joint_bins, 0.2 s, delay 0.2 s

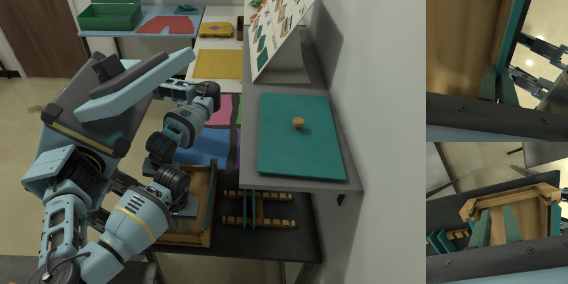R joints 146 65 -99 132 104 -93 -27, 386 -277 136, 0 -1 -100, -100 -5 0, 20. L joints 126 -8 -85 105 -77 92 27, 276 -114 99, -17 3 -99, -98 -5 17, 7. Torso joints 310. Base. Camera 563 -700 910, -12 71 -70, 99 14 -3

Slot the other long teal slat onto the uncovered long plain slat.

128 128 128 128 128 128 128 46 128 128 128 128 128 128 128 0 128 128 128 128
